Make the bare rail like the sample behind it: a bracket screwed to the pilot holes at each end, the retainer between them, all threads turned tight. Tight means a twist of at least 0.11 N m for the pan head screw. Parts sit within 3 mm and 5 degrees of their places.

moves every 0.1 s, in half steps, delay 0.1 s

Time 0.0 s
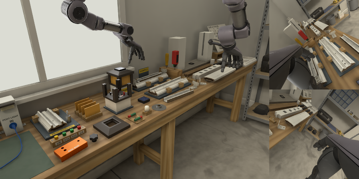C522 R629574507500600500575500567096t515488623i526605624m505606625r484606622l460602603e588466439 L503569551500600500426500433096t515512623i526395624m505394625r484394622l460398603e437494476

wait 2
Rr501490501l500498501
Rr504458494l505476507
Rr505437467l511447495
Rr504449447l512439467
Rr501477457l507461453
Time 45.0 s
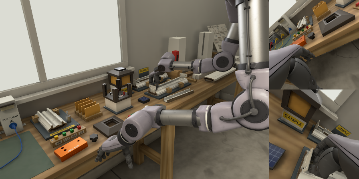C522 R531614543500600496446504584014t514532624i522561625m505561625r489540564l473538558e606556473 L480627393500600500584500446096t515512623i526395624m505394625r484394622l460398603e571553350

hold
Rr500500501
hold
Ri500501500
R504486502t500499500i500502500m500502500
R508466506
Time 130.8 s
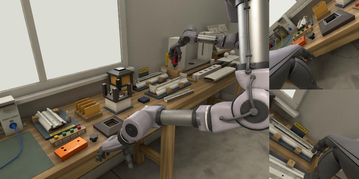C522 R573581583504600506440498580056t516511624i524582625m505582626r486583622l464583609e653542514 L481627393500600500584500446096t515512623i526395624m505394625r484394622l460398603e571553350

R498562400496502504500
R498560402496502502500
R496562398496502502500
R496560402496502502500
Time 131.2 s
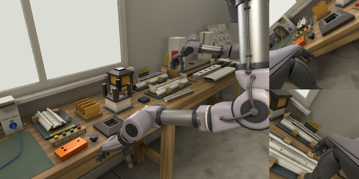C522 R573594561502600503441498581056t516511624i524582625m505582626r486583622l464583609e652551492 L480627393500600500584500446096t515512623i526395624m505394625r484394622l460398603e571553350

R498562402496502502500
R498560404496500502500
R497554412496500502500
R497542432
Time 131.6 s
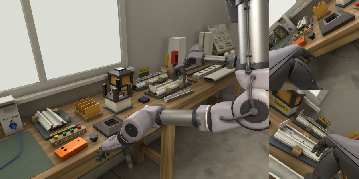C522 R572606541500600501442499582056t516511624i524582625m505582626r486583622l464583609e649554469 L481627393500600500584500446096t515512623i526395624m505394625r484394622l460398603e571553350

R498526458
R501512480
R500504494
hold
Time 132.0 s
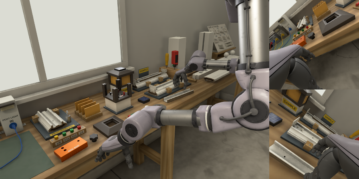C522 R572610535500600501442500582056t516511624i524582625m505582626r486583622l464583609e647554462 L481627393500600500584500446096t515512623i526395624m505394625r484394622l460398603e571553350

hold
R502516500
R502532500498502502500
R502544500
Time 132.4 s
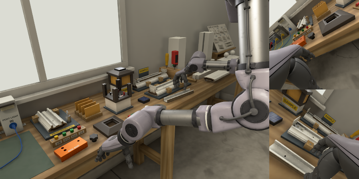C522 R572613535500600500443500582056t516511624i524582625m505582626r486583622l464583609e647554462 L480627393500600500584500446096t515512623i526395624m505394625r484394622l460398603e571553350

R502544500
R500540498
R500532498
R500518500
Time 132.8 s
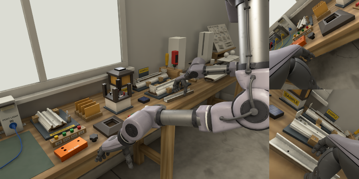C522 R572622535499600500443500582056t516511624i524582625m505582626r486583622l464583609e646555463 L480627393500600500584500446096t515512623i526395624m505394625r484394622l460398603e571553350

hold
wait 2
Rt499502500i500498500m500498500r500498500l501497500
Rt499505500i500495500m500495500r500495500l501494500
Rm500495500l501494500
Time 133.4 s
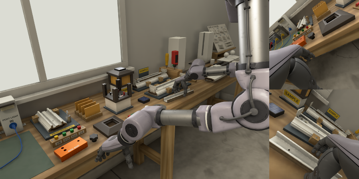C522 R572622535499600500443500582055t515512624i524581625m505581626r486582622l465581609e646555463 L480627393500600500584500446096t515512623i526395624m505394625r484394622l460398603e571553350

Rt500505500i500495500m500494500r500495500l501494500
Rt500504500i500495500m500494500r500495500l501494500
Rt500504500i500495500m500494500r500495500l501494500
Rt500504500i500495500m500494500r500495500l501494500
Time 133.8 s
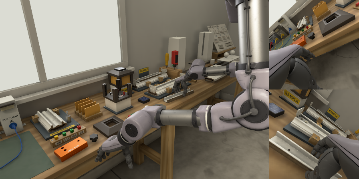C522 R572622535499600500443500582042t515517624i523575625m505574626r487575622l466573609e646555463 L480627393500600500584500446096t515512623i526395624m505394625r484394622l460398603e571553350

Rt500504500i500495500m500494500r500495500l501495500
Rt500504500i500495500m500494500r500495500l501495500
Rt501500500i500495500m500499499r500495500l501496500
Rt500501500i500499500m500498499r500494500l501496500
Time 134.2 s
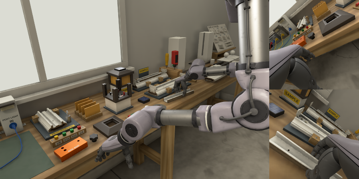C522 R572622535499600500443500582035t515519625i522569626m505569626r487568622l468566609e646555463 L480627393500600500584500446096t515512623i526395624m505394625r484394622l460398603e571553350

Rt501514497i500495498m500496498r500495500
Rt502527493i499490497m500492498r500497499
Rt503535489i499486496m500491497r500495498
Rt502533490i499485496m500491497
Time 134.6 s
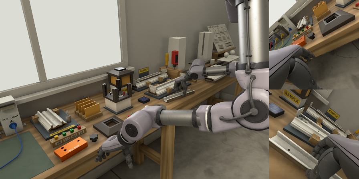C522 R572622535499600500443500582032t515521624i522568625m505568625r487567622l468564609e646555463 L480627393500600500584500446096t515512623i526395624m505394625r484394622l460398603e571553350

Rm500489497r500495499
hold
Ri499484495
hold
R500498500
R500482500
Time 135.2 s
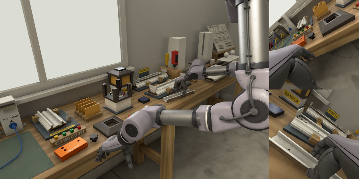C522 R572622535499600500443500582031t515521624i522568625m505568626r487567622l468563609e646555463 L480627393500600500584500446096t515512623i526395624m505394625r484394622l460398603e571553350

R500460500
R498440504
R496434510500498500500
R491440528502496500500
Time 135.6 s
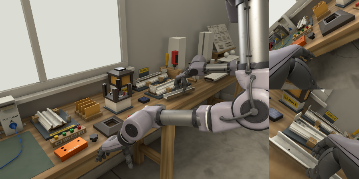C522 R572613535499600500443500582031t515521625i522568625m505568626r487567622l468563609e648554463 L481627393500600500584500446096t515512623i526395624m505394625r484394622l460398603e571553350

R486456551504494502500
R479474575506490506500
R475486591508486506500
R472490599508486506500
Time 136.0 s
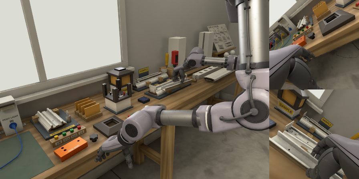C522 R568605550496600504437495577031t515521625i522568625m505568626r487567622l468563609e648554478 L481627393500600500584500446096t515512623i526395624m505394625r484394622l460398603e571553350

R472492597508488506500
R475496587508488508500
R483502567506490508500
R489512538508494506500
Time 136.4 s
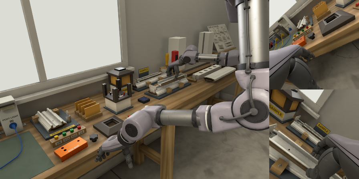C522 R562604568491599508431488571031t515521625i522568625m505568626r487567622l468563609e645552494 L480627393500600500584500446096t515512623i526395624m505394625r484394622l460398603e571553350

R495520516508498506500
R498518498506500506500
hold
hold
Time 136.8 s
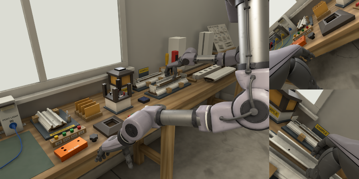C522 R562607570488598512431483570031t515521625i522568625m505568626r487567622l468563609e644553494 L480627393500600500584500446096t515512623i526395624m505394625r484394622l460398603e571553350

hold
R500506500
R500514500500502500500
R502514498
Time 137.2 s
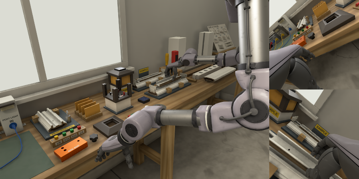C522 R562609570488598513431482570031t515521625i522568625m505568626r487567622l468563609e643553493 L481627393500600500584500446096t515512623i526395624m505394625r484394622l460398603e571553350

R502510498i499485496m500489496r500494498
R504506498496500498500
R502502498494500494500
R498500502490500490500
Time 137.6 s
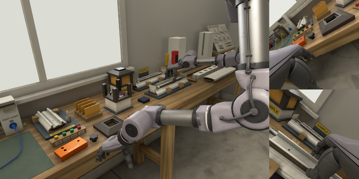C522 R562610570490599511431485571031t515521625i522568625m505568626r487567622l468563609e643553493 L481627393500600500584500446096t515512623i526395624m505394625r484394622l460398603e571553350

R494504504485500487500
R494506506483500487500
R494506506488500488500
R498508504494500492500
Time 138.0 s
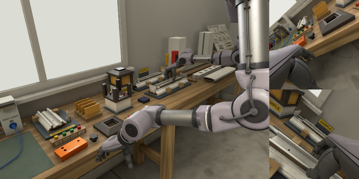C522 R561611570497600501430497572031t515521625i522568625m505568626r487567622l468563609e638553497 L480627393500600500584500446096t515512623i526395624m505394625r484394622l460398603e571553350

R498508502
R498506500
hold
hold
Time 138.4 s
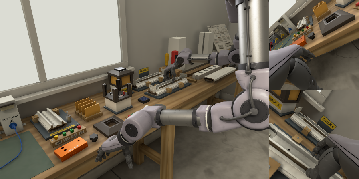C522 R561613571500600500430500572031t515521625i522568625m505568626r487567622l468563609e636553498 L481627393500600500584500446096t515512623i526395624m505394625r484394622l460398603e571553350

hold
Rt501525493i499489497m500492497r500496499
Rt500508498i500496499m500497499r500499500
Rt500499500i500501500m500501500r500501500
Rl500501500
Ri500501500m500501500r500501500l500502500
Rt500501500i500501500m500501500r500501500
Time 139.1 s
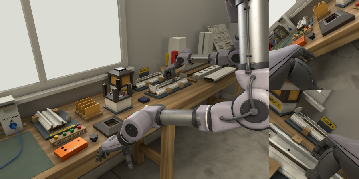C522 R561613571500600500430500572036t515519625i522570625m505569626r487568622l468564609e636553498 L480627393500600500584500446096t515512623i526395624m505394625r484394622l460398603e571553350

Rt500498500i500503500m500503500r500503500l499504500
Rt500495500i501506500m500507500r499508500l498508500
Rt500493499i501509500m500510499r499510500l497512500
Rt500496500l498510500
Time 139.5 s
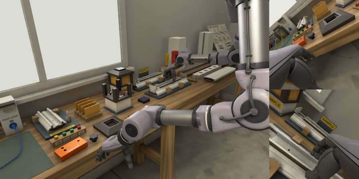C522 R561613571500600500430500572046t515515625i523576625m505576626r487575622l467573609e636553498 L480627393500600500584500446096t515512623i526395624m505394625r484394622l460398603e571553350

Rt500499500m500504500l499507500
Rt500501500i500501500
hold
hold
R500482500
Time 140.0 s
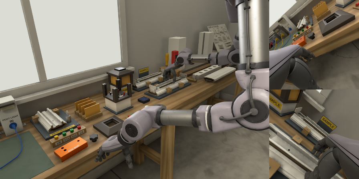C522 R561613571500600500430500572051t515514624i523579625m505580626r486579622l465579609e636553498 L480627393500600500584500446096t515512623i526395624m505394625r484394622l460398603e571553350

R500462500
R502448500
R506444494t500499500i500502500m500501500r500502499l500502500
R515442481498502500500t500495500i500505500m500505500r499506499l499505500
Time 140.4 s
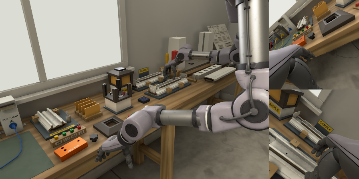C522 R562602570500600500430500572052t515514624i524580625m505580626r486580622l465580609e640552499 L480627393500600500584500446096t515512623i526395624m505394625r484394622l460398603e571553350

R525442469t500492500i501508500m500508500r499509500l498508500
R534438453500502500500t500490500i501509500m500510500r499510500
R540436442500504500500
R542440442500504500500
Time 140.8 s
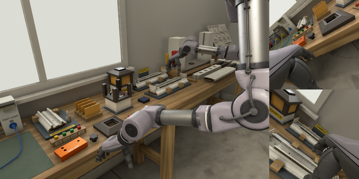C522 R568590561500600500432500573070t515504624i524589626m505590626r485590622l463588609e652549497 L480627393500600500584500446096t515512623i526395624m505394625r484394622l460398603e571553350

R538448448l500501500
R529460463500502498500
R519472475l500502499
R508486488
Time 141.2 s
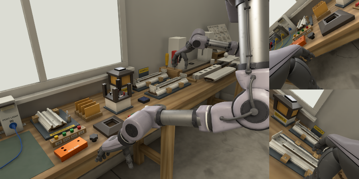C522 R575581553500600501433500574073t515503624i524590625m505591626r485591621l463589609e662546496 L481627393500600500584500446096t515512623i526395624m505394625r484394622l460398603e571553350

R502496496498500500500
Rl500501500
hold
hold
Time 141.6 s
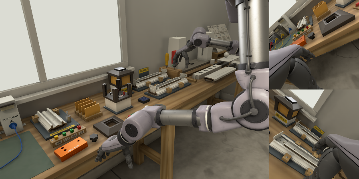C522 R575580552500600500433500574073t515503624i524590625m505591626r485591621l463591608e663545496 L480627393500600500584500446096t515512623i526395624m505394625r484394622l460398603e571553350

hold
hold
hold
hold
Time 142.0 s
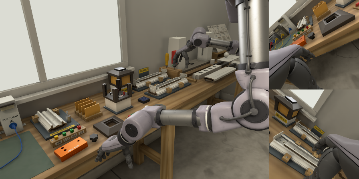C522 R575580552500600500433500574073t515503624i524590625m505591626r485591621l463590609e663545496 L480627393500600500584500446096t515512623i526395624m505394625r484394622l460398603e571553350

hold
hold
hold
hold
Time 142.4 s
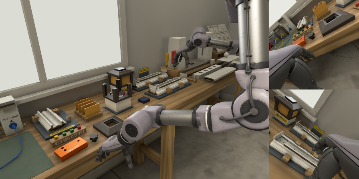C522 R575580552500600500433500574073t515503624i524590625m505591626r485591621l463590609e663545496 L480627393500600500584500446096t515512623i526395624m505394625r484394622l460398603e571553350

done
